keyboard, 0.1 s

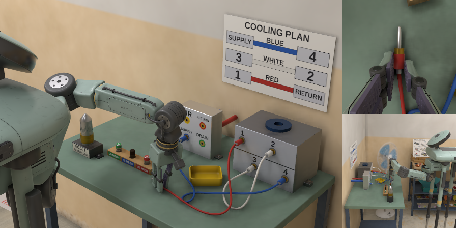R -30 895 1438, -11 98 16, 84 0 55, 14. Base. Camera 917, 0 42 91, 100 0 0

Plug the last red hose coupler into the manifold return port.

> r13 e1 x14
